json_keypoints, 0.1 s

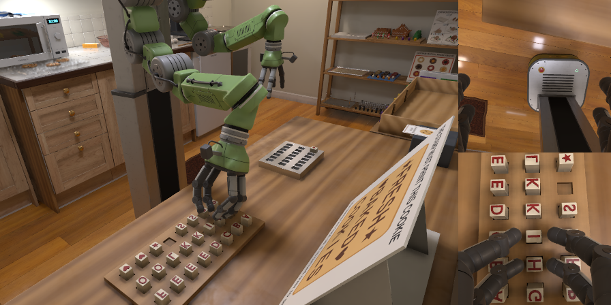R 476 -498 59, -8 -46 -88, -99 16 0, 25, tips 18 -21 147, 18 21 147, -18 20 147, -18 -20 147. L 344 181 127, 0 0 -100, 0 -100 0, 126, tips 18 74 147, 18 -74 147, -18 -74 147, -18 74 147. Base. Camera 773 -978 486, -42 78 -46, 89 46 -2
{"right": {"points": [485.5, -442.7, 164.9, 498.8, -501.7, 58.8, 454.1, -494.3, 58.7], "thumb": [18.4, -20.5, 146.9], "index": [18.4, 20.8, 146.9], "middle": [-18.4, 20.1, 146.6], "ring": [-18.4, -20.0, 146.7]}, "left": {"points": [343.8, 180.6, 247.2, 343.6, 107.7, 127.2, 343.6, 253.8, 127.2], "thumb": [18.4, 74.0, 146.6], "index": [18.4, -74.1, 146.5], "middle": [-18.4, -74.1, 146.5], "ring": [-18.4, 74.1, 146.5]}, "base": [0.0, 0.0, 0.000]}

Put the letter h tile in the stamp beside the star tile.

{"right": {"points": [485.6, -441.9, 164.9, 498.8, -501.1, 59.0, 454.7, -493.8, 58.9], "thumb": [18.4, -20.8, 146.8], "index": [18.4, 20.9, 146.9], "middle": [-18.4, 20.2, 146.6], "ring": [-18.4, -19.6, 146.7]}, "left": {"points": [343.5, 180.8, 247.2, 343.5, 107.8, 127.1, 343.5, 253.9, 127.2]}, "base": [-0.1, 0.0, 0.000]}
